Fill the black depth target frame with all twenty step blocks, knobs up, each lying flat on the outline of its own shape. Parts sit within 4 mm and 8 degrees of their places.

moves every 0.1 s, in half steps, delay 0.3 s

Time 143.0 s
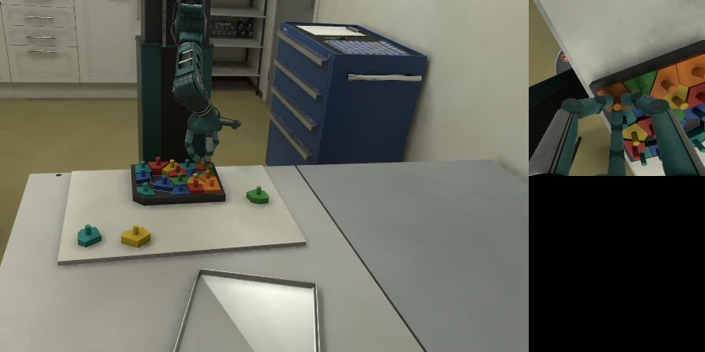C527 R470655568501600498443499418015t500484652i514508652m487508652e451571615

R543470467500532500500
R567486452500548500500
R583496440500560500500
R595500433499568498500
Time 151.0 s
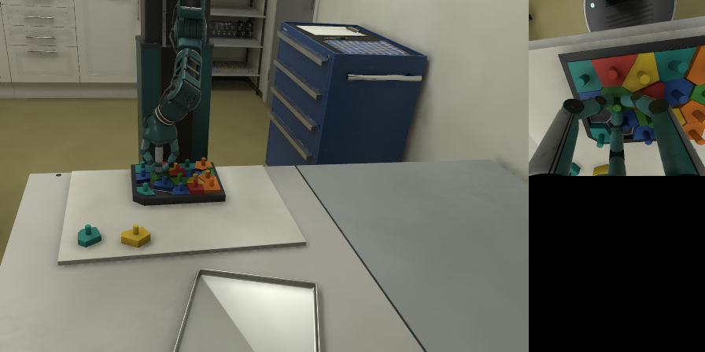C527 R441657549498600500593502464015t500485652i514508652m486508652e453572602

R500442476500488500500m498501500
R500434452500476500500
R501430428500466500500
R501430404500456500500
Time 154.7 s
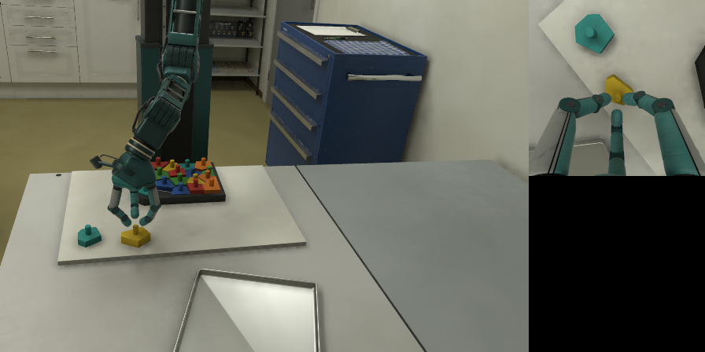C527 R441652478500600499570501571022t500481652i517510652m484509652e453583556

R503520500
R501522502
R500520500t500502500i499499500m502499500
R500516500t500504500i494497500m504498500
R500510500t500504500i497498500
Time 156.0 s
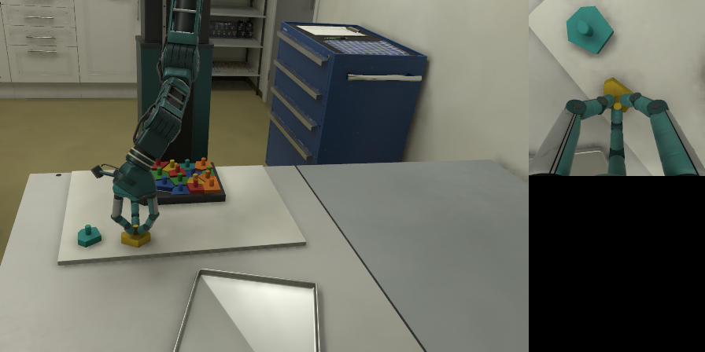C527 R442658478500600499570501571011t500487653i512507653m489507653e454582555

R501460523500510500500
R503442543500518500500t500510495i486492492m514492491
R508442573500528500500t500509495i488493493m512493492
R509454596502538499500t500510495i486492492m514492491
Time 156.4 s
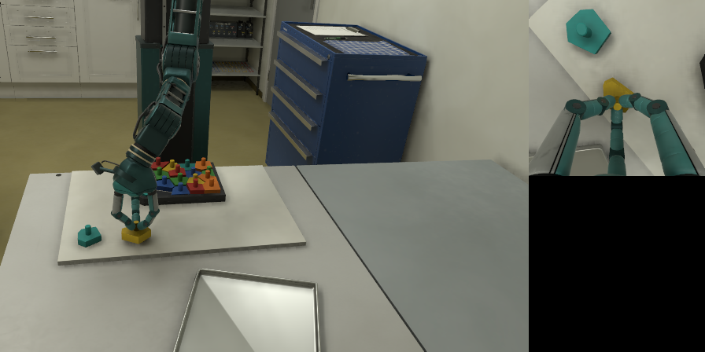C527 R442655479500600500571500570007t500489651i511506651m490506651e454583556

R511474610502546499500t500512494i484491491m516491490
R512492614503548500500t500513493i484490489m517490489
R509500614503548500500
R508502610503546500500
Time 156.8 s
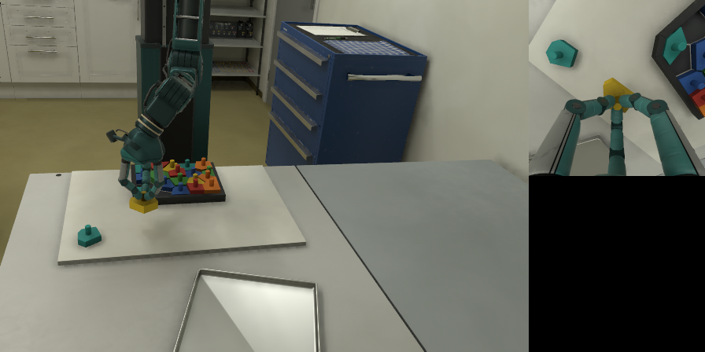C527 R443644496500600499586500551007t500488651i511506651m490506651e455590570

R508508591503540500500
R507516571503530500500
R504526544503518500500
R501530520502510499500t500510494i487492492m514492491
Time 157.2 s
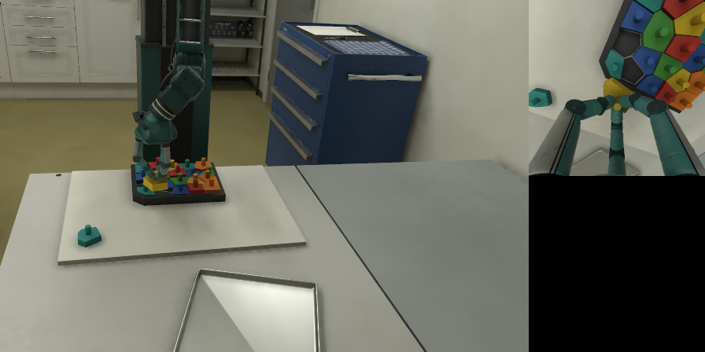C527 R446644520500600499598500519007t500488651i511506651m490506651e455594588

R501524507
R500514503t500510495
R500506500t500508496i489494494m511493493
hold
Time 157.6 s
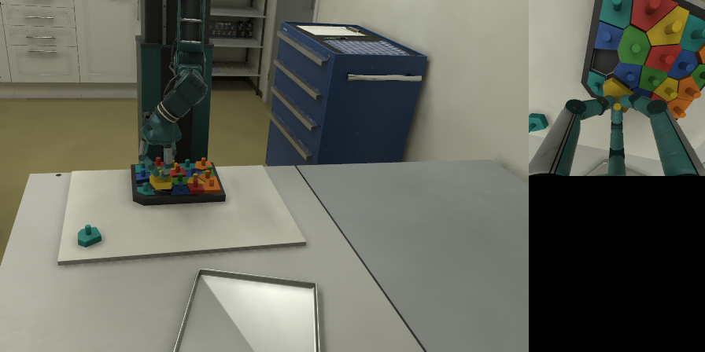C527 R446649529501600500600499507007t500488651i511506651m490506651e454595595

hold
R500504500500502503500
R500508500500504503500
R502510499500504500500
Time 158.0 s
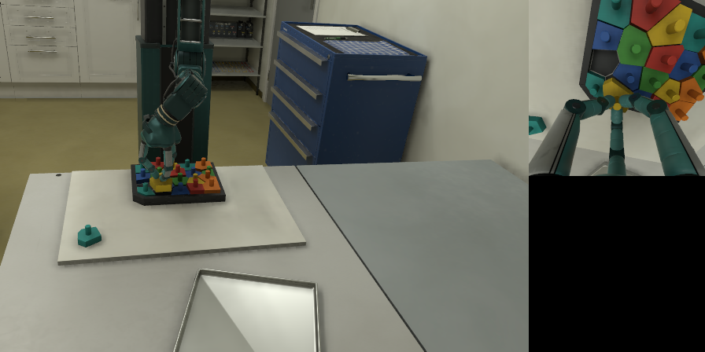C527 R446650529501600500600499507008t500488651i511506651m490506651e454595595

R502512499
R500512500
R498512501
R498514501
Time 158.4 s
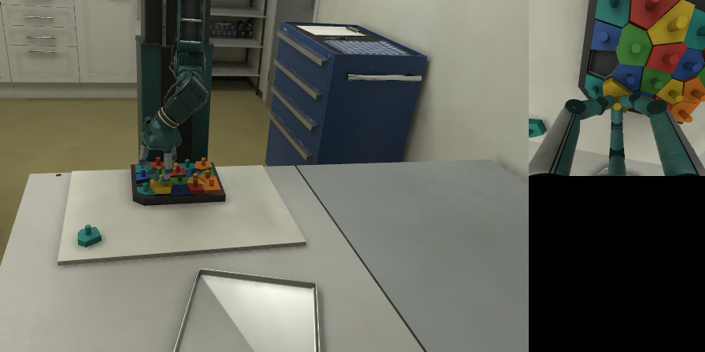C527 R446652529500600500600500504008t500488651i511506651m490506651e454594595

R500514500t500506497i492495495m508495495
R500510500t500502499i497498499m503498499
Rt500499500i501500500m499500500
R500502500t500499500
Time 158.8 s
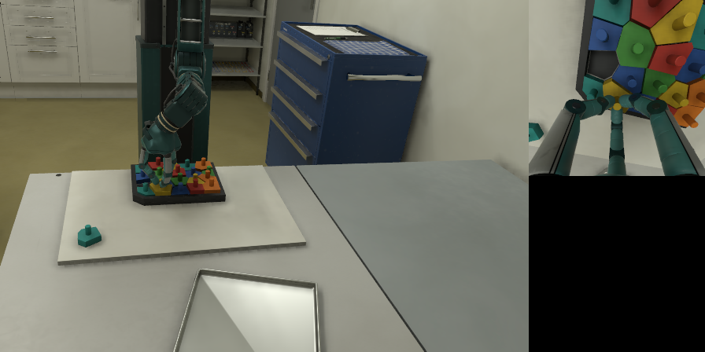C527 R446655529500600500600500504008t500488651i511506651m490506651e454594595

Rt500498500i501501500m498501500
Ri501501500
Rt500498500
R499498498t500499500
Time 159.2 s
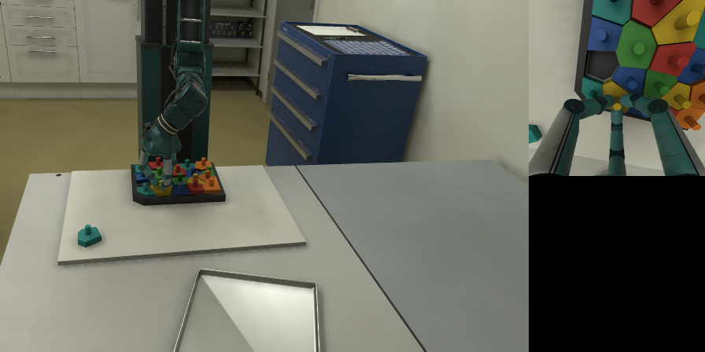C527 R446656529500600500600500504011t500486652i513507652m489507652e454594595

R500492500m499501500
R499482498t500498500i502501500m497502500
R495468491500498500500
R487462479500496500500t500497500i502501500
R475472456500490500500t500498501m498501501
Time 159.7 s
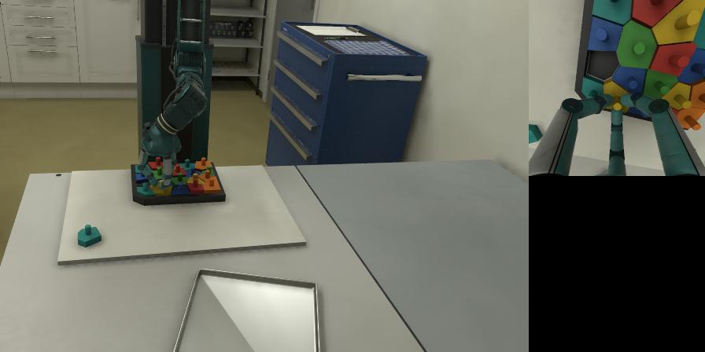C527 R446656529500600500600500504014t500485652i514508652m487507652e454594595

R462488432500484500500i501501501
R449498412500478500500
R443500401500476500500
R439500397500476500500
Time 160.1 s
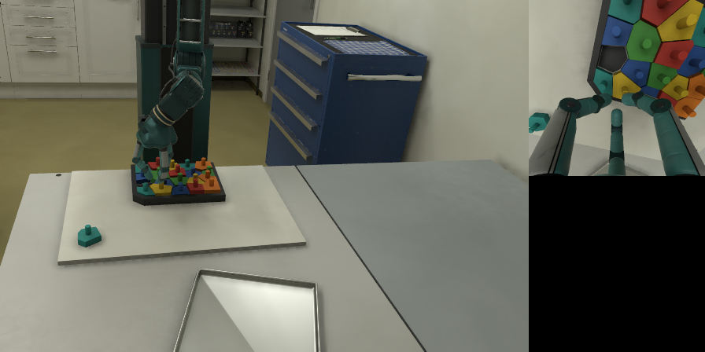C527 R443649524500600499600500508020t500482652i515509652m485509652e454594591

R439498397498476501500
R442498397498476501500
R443500401498476501500
R451502413497478500500
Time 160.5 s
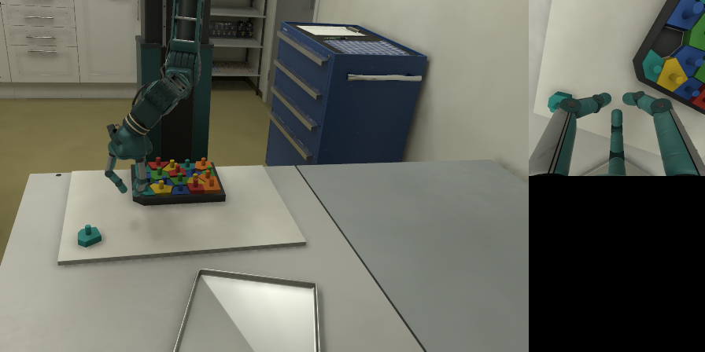C527 R431649503501600501597499525021t500481652i516509653m484509653e452591573

R461506431497484500500
R476516457498490501500
R490524479498494501500
R498520494
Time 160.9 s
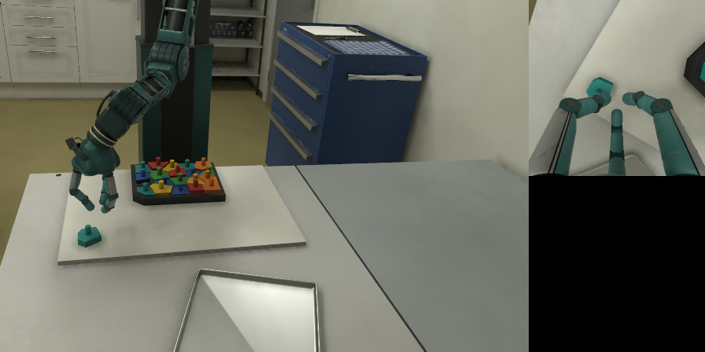C527 R419649482501600501591499542021t500481652i516509653m484509653e445581553

R502512499
R502506499
hold
hold
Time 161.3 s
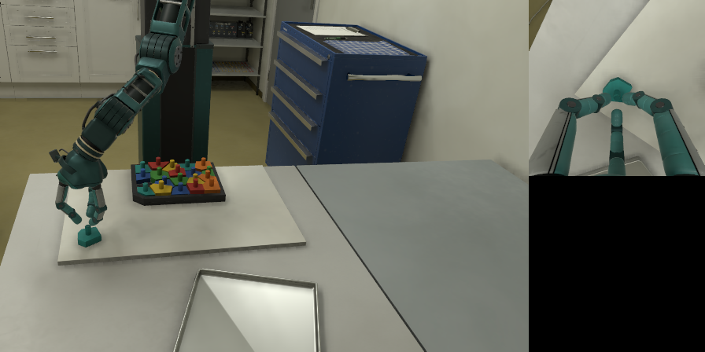C527 R415653476500600501588500547021t500481652i516509653m484509653e443575545

hold
R500510500
R500518500
R500520500
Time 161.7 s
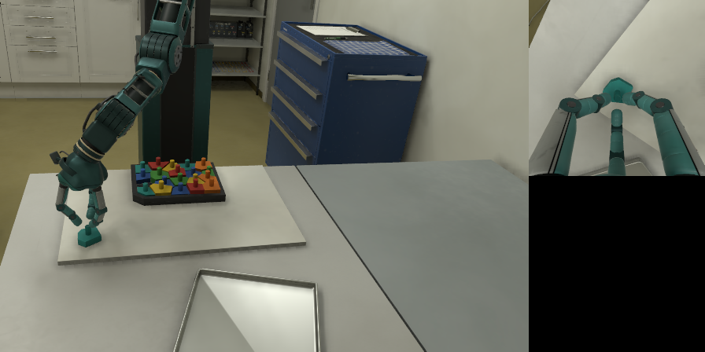C527 R415654475500600500588500547021t500481652i516509653m484509653e443575545

R500520500t500503500i497498500m503498500
R500516500t500505500i495497500m505497500
R500510500t500505500
Rt500505500i495497500m505497500
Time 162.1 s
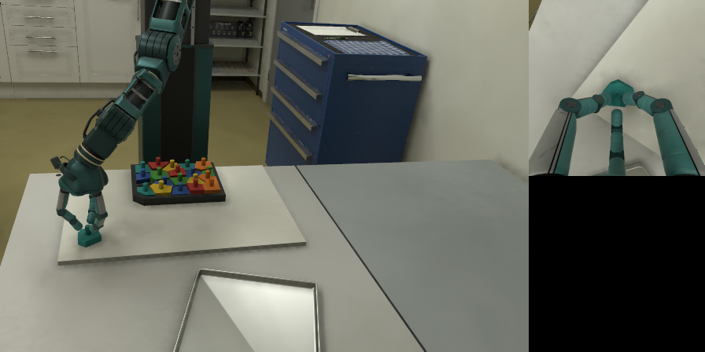C527 R415657475500600500589500547021t500481652i516509653m484509653e442573543

R500500500t500503499i496498498m504498498
Rt500506496i491495494m509495494
Rt500509494i487492491m513493491
Rt500509495
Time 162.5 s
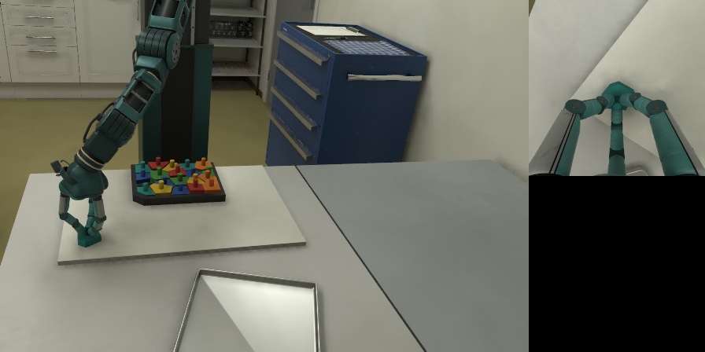C527 R415659475500600500589500546011t500487653i512507653m488507653e442572541

Ri488493493m511493493
R500498500
R500490500e500494503
R500476500e500478503
R500460500e501468504
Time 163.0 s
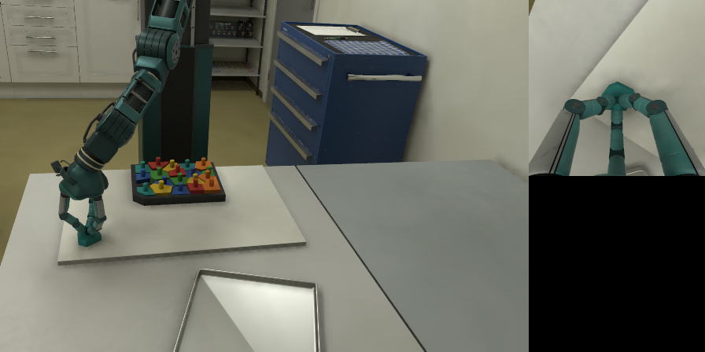C527 R415659475500600500589500547008t500488651i511506652m490506651e442572541

R501450502e502470511
R501452502e501470510
R501462502e500464503
R500464500e500460500
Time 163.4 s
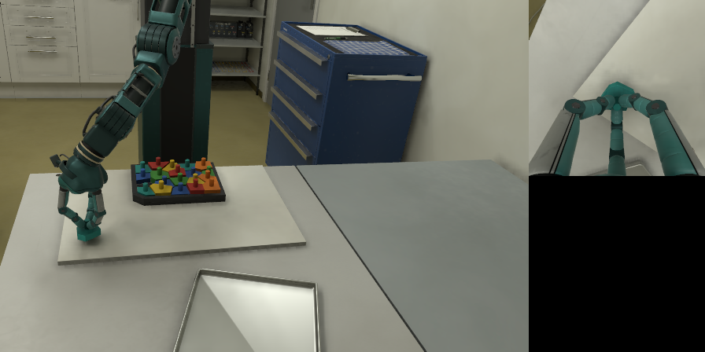C527 R415654475500600500589500547008t500488651i511506652m490506651e442568542

R499462498e500460500
R499464498e500460500
R500464500e500462500
R501470502e500458497
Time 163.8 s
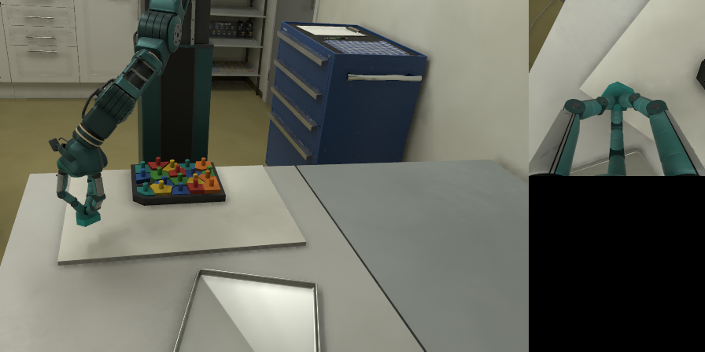C527 R415645475500600500588500547008t500488651i511506652m490506651e442561543

R501484502e498462491
R500496500
hold
hold
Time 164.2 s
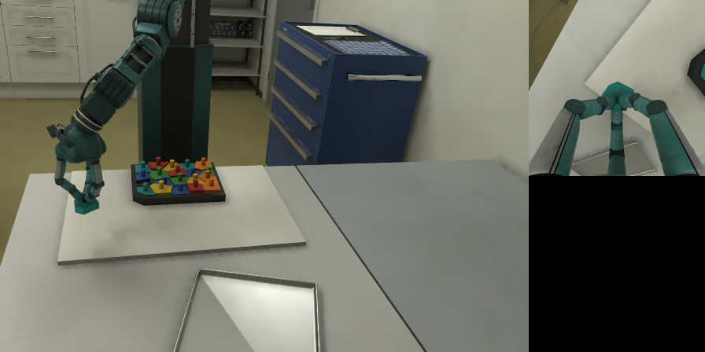C527 R415637475500600500589500546008t500488651i511506652m490506651e442552543

hold
R500498503497504500500
R501498504496512501500
R504500510493528501500
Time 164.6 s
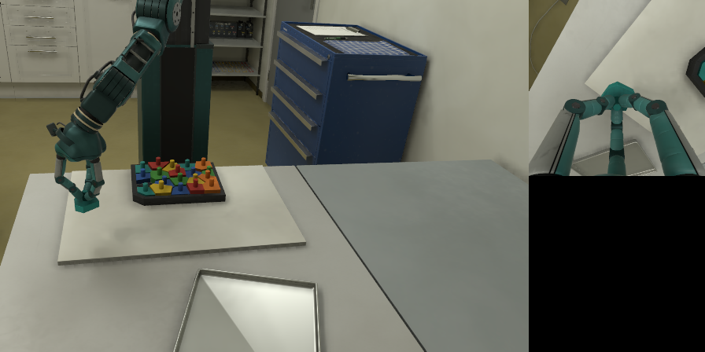C527 R415637475500600500589500547008t500488651i511506652m490506651e442549542

R506500516490544501500
R508500525492562499500
R509500529493574498500t500509495i487492492m512493493
R509500529492580497500t500511495i485491491m514491492
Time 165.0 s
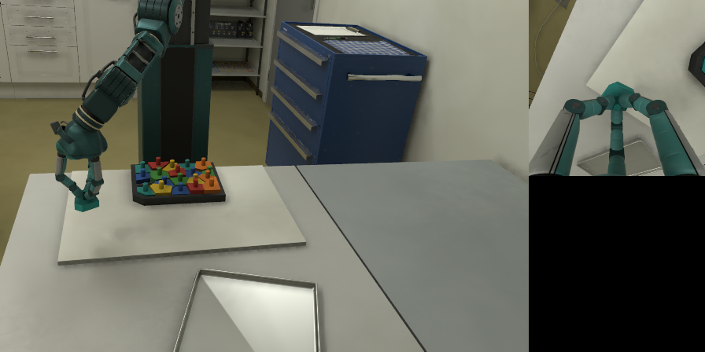C527 R415637476499600497593502537008t500488651i511506652m490506651e443551544

R509500532493584495500t500512494i484490490m515490490
R511500533496584493500t500513494i483489489m516490490
R511498533498582491500i483489489m516490489
R510498536495584491500i483489489m516490489
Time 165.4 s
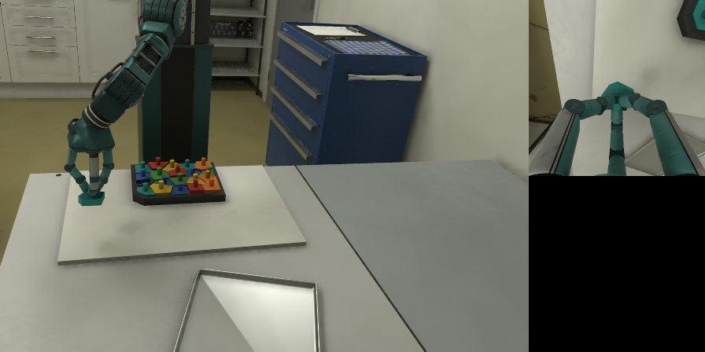C527 R417637482497599490599501484008t500488651i511506652m490506651e445552544

R512498538492584491500
R511500540485582489500
R511500540478580490500
R511500543475578490500
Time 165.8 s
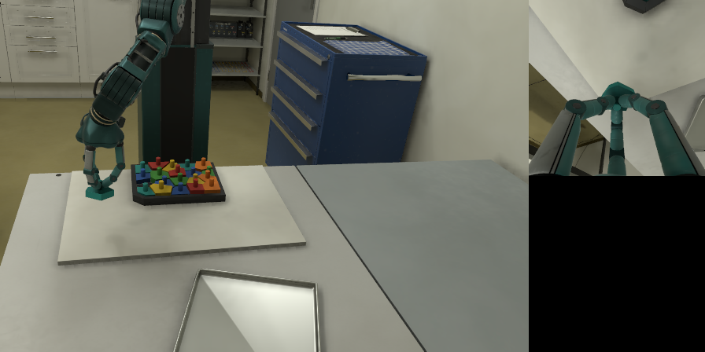C527 R420637489496599488570494429007t500488651i510506652m490506651e444551543

R513500545475578487500
R514502546481578482500
R515502548486580478500
R515500551489580475500
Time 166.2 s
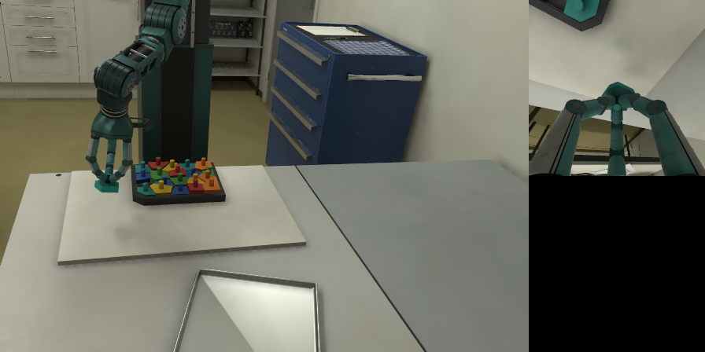C527 R422637498493597476515478404007t500488652i510506652m490506651e444561557

R516500555492580475500
R517500562493580474500
R521502569496578474500
R524504580506576476500
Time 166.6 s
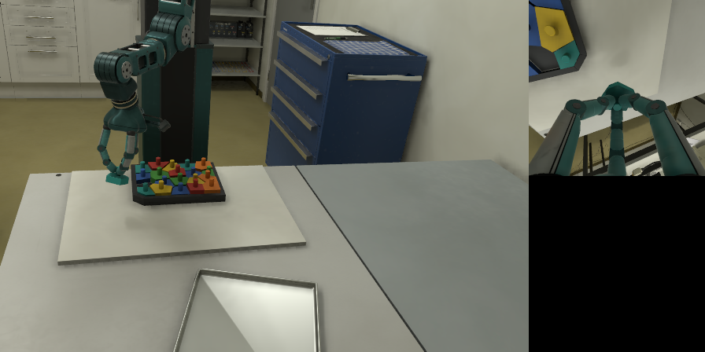C527 R425637508491595470454469417007t500488652i510506652m490506651e444568573

R526510584516572476500
R522526571527554479500
R516544552534532484500
R507552529528514489500t500511494i486491491m513491492
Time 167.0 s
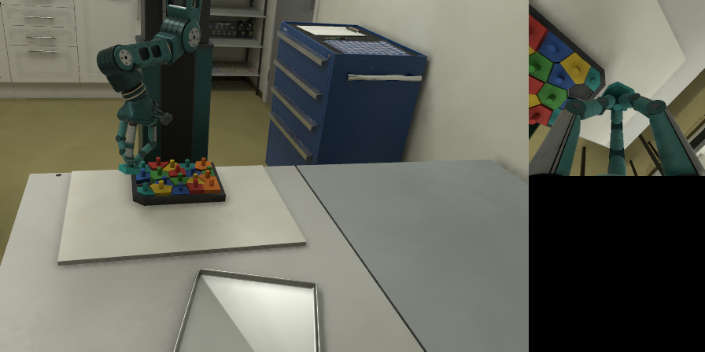C527 R430637524492596475411481459007t500488652i510506652m490506651e449572590

R501548510516506494500t500509495i488492493m511493493
R501532502t500511494i486491491m513491492
R501516502t500512493i484490490m515490490
R501506502t500511494i486491491m513491492
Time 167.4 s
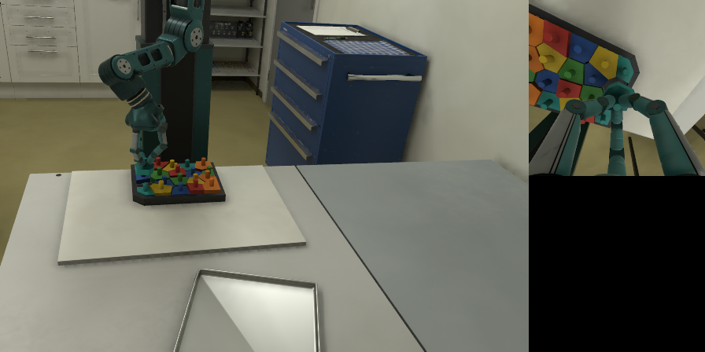C527 R434646537499600497401499484007t500488651i510506652m490506651e449572591

Rt500508496i489492494m511493494
Ri489492493m511493494
Ri489492493
Ri488492493
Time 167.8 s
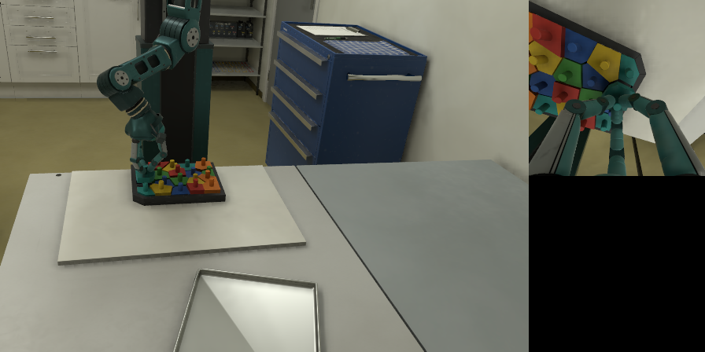C527 R434650537500600499401500485007t500488651i511506652m490506651e448571589

R500504500498506501500
R500508500498512501500
R500510500498510501500
R500510500
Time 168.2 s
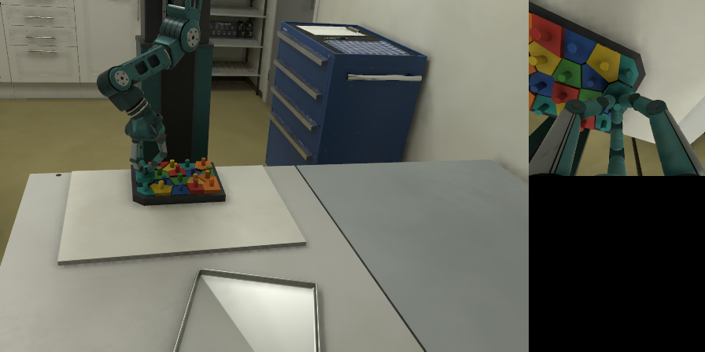C527 R434650537500600499401500485008t500488651i511506652m490506652e448571589

R500514500
R500516500
R500518500
R500518500t500507497i491494495m508494495
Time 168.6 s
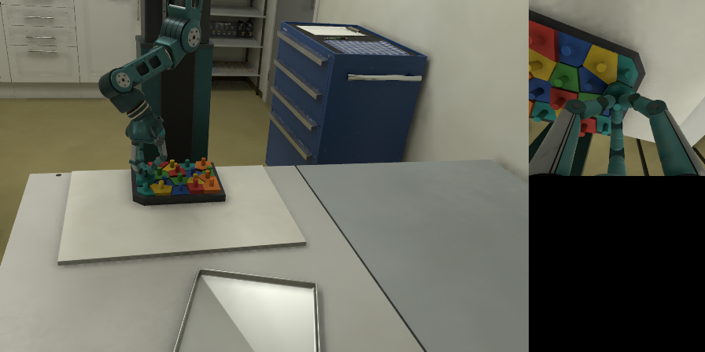C527 R434653537499600498400499491008t500488651i511506652m490506652e448572590

R500512500t500502499i497498499m503498499
R500506500t500499500i501500500m499500500
Rt500499500i501501500m499501500
Rt500498500i502501500m498501500
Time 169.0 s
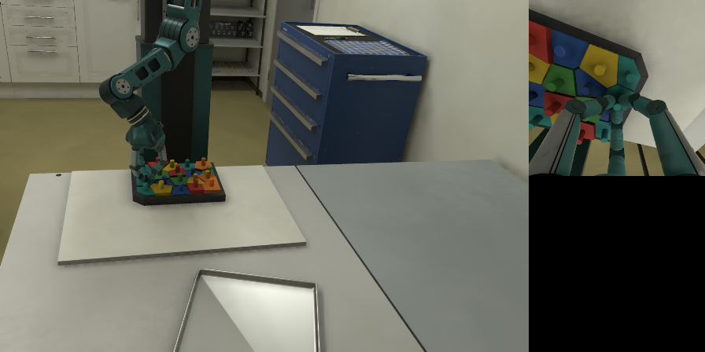C527 R434656537499600498400499491008t500488652i511506652m490506652e447571588

Rt500498500i502501500m498501500
hold
R500498500i502501500m498501500
R500488500t500498500m498501500
R500474500t500497500i502501500m497502500
R500460500500502500500t500491500i507504500m493504500
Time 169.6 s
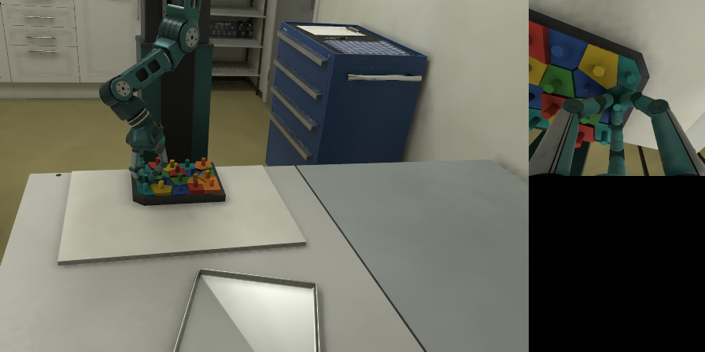C527 R434657537499600498400499491014t500485652i513508652m487508652e447571588

R501448502500506500500t500487500i511507500m489507500
R500444500502516499500t500489500m490506500
R500446500502524499500i507504500
R500450500500530500500
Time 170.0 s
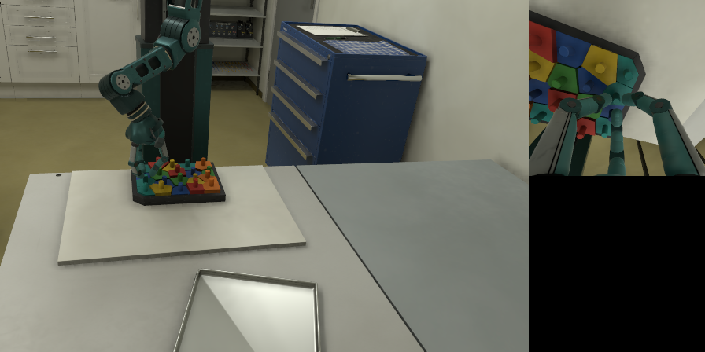C527 R434652537499600498400499492021t500481652i516509652m484509652e448572590

R500454500500534500500
R500462500500534500500
R500470500500530500500
R500480500500524500500
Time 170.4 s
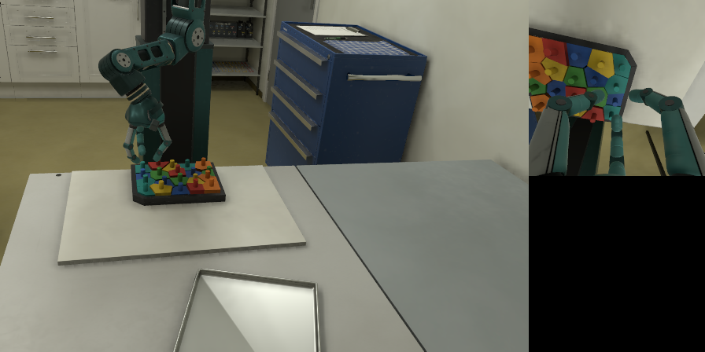C527 R434640537499600498400499508044t500470652i526515652m474515652e451572595

R500488500500516500500
R500494500500508500500
hold
hold
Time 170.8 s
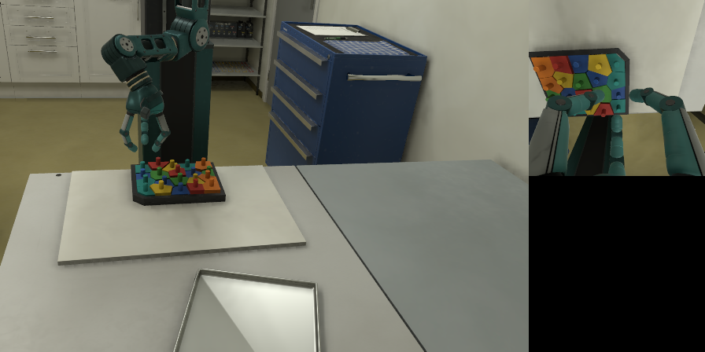C527 R434633537499600499405499530044t500470652i527515652m474515652e453572598

hold
hold
hold
hold
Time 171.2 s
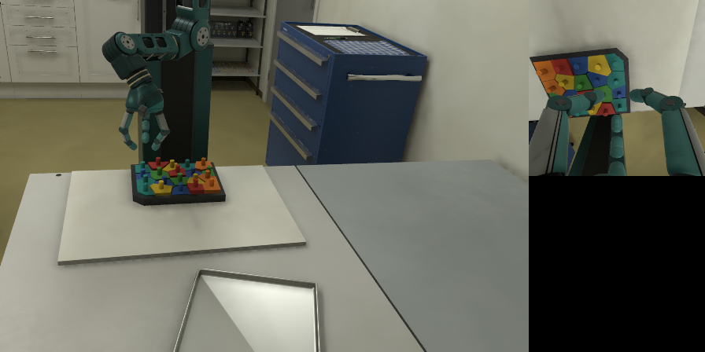C527 R434632537499600499406499534044t500470652i527515652m474515652e453572599

hold
hold
hold
hold
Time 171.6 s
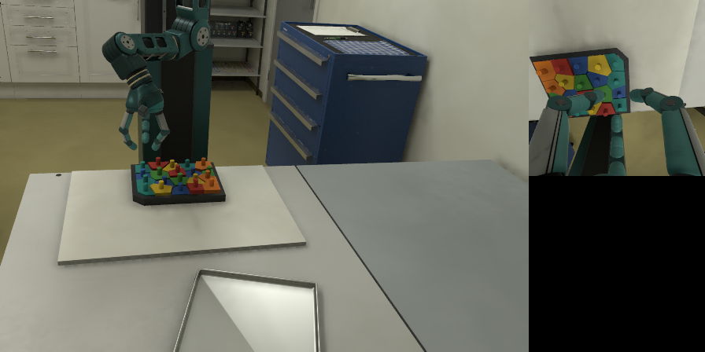C527 R434632537499600499406499534044t500470652i527515652m474515652e453572599

hold
hold
hold
hold
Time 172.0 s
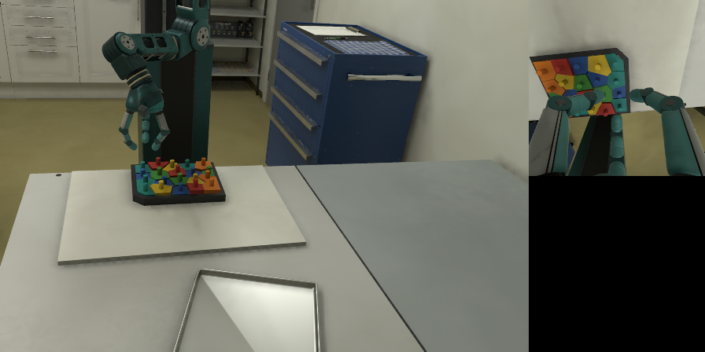C527 R434632537499600499406499534044t500470652i527515652m474515652e453572599

done
